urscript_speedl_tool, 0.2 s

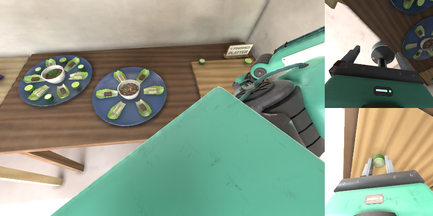R 366 572 403, 0 100 0, -58 0 81, 34. L -513 292 225, 0 100 0, 76 0 64, 110. Head -40 58. Camera 642, 0 85 53, 100 0 0

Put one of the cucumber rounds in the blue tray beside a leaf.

speedl(in_tool([0.087, 0.054, -0.037, 0.00, 0.00, 0.00]), a=5) # right
rq_move(179) # right
speedl(in_tool([0.000, 0.000, 0.000, 0.00, 0.00, 0.00]), a=5) # left
rq_move(0) # left
set_head([0.00, 0.00])
